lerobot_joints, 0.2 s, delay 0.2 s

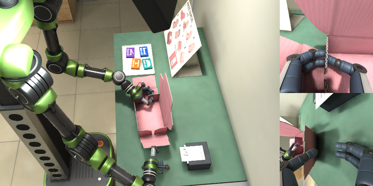R joints 33 17 54 82 -110 50, 537 -265 58, 36 70 -62, 12 -69 -71, 40, tips 0 -29 129, 12 28 131, -12 28 131. L joints -9 -13 91 66 -35 35, 545 108 40, 85 1 -53, 2 -100 0, 0, tips 0 6 127, 12 -9 129, -12 -8 131. Torso joints 698. Base. Camera 448 -878 1434, 1 59 -80, 100 -6 -3
{"right_j1.pos": 32.9, "right_j2.pos": 17.2, "right_j3.pos": 53.6, "right_j4.pos": 81.9, "right_j5.pos": -109.7, "right_j6.pos": 49.7, "right_grip.pos": 32, "right_thumb_x.pos": 0.0, "right_thumb_y.pos": -29.2, "right_thumb_z.pos": 129.1, "right_index_x.pos": 11.5, "right_index_y.pos": 27.8, "right_index_z.pos": 130.5, "right_middle_x.pos": -11.5, "right_middle_y.pos": 27.8, "right_middle_z.pos": 130.7, "left_j1.pos": -9.2, "left_j2.pos": -13.2, "left_j3.pos": 90.9, "left_j4.pos": 66.1, "left_j5.pos": -34.6, "left_j6.pos": 34.7, "left_grip.pos": 0, "left_thumb_x.pos": 0.0, "left_thumb_y.pos": 6.3, "left_thumb_z.pos": 126.8, "left_index_x.pos": 11.5, "left_index_y.pos": -8.5, "left_index_z.pos": 129.4, "left_middle_x.pos": -11.5, "left_middle_y.pos": -8.1, "left_middle_z.pos": 130.5, "t1.pos": 698.4, "forward.pos": 0.0, "left.pos": 0.0, "turn_left.pos": 0.0}

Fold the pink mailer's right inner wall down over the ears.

{"right_j1.pos": 32.1, "right_j2.pos": 16.9, "right_j3.pos": 53.9, "right_j4.pos": 82.1, "right_j5.pos": -109.2, "right_j6.pos": 49.8, "right_grip.pos": 31, "right_thumb_x.pos": 0.0, "right_thumb_y.pos": -29.3, "right_thumb_z.pos": 129.0, "right_index_x.pos": 11.5, "right_index_y.pos": 27.9, "right_index_z.pos": 130.4, "right_middle_x.pos": -11.5, "right_middle_y.pos": 27.9, "right_middle_z.pos": 130.6, "left_j1.pos": -9.3, "left_j2.pos": -12.7, "left_j3.pos": 88.6, "left_j4.pos": 69.6, "left_j5.pos": -33.6, "left_j6.pos": 30.2, "left_grip.pos": 0, "left_thumb_x.pos": 0.0, "left_thumb_y.pos": -3.6, "left_thumb_z.pos": 120.8, "left_index_x.pos": 11.5, "left_index_y.pos": 1.9, "left_index_z.pos": 124.4, "left_middle_x.pos": -11.5, "left_middle_y.pos": 2.9, "left_middle_z.pos": 124.4, "t1.pos": 697.6, "forward.pos": 0.1, "left.pos": 0.1, "turn_left.pos": 0.0}
